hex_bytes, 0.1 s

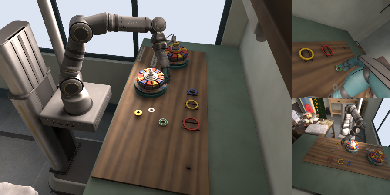R 81 611 774, 1 100 -1, 18 -1 -98, 79, tips 12 -6 104, 20 86 105, 6 85 105. Base. Camera 765, 0 69 72, 100 0 0

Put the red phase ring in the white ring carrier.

8859358928057F8802031800800800800800800800800800800800800
